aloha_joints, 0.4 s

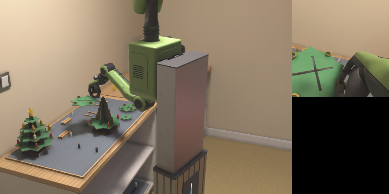R joints 24 0 98 -84 10, 601 -146 218, 2 11 -99, 99 -14 0, 5, tips 17 33 107, 18 60 109, 6 45 63, -10 43 56. Torso joints 841. Base. Camera -761 1022 949, 59 -71 -38, -77 -63 -1
[0.418, -0.005, 1.708, -1.468, 0.175, 0.05, 0.017, 0.033, 0.107, 0.018, 0.060, 0.109, 0.006, 0.045, 0.063, -0.010, 0.043, 0.056, 0.841, 0.000, 0.000, 0.000]

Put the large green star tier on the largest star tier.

[0.366, 0.098, 1.927, -1.642, 0.351, 0.00, 0.020, 0.058, 0.089, 0.024, 0.034, 0.088, 0.006, 0.045, 0.064, -0.010, 0.043, 0.056, 0.841, 0.000, 0.000, 0.000]
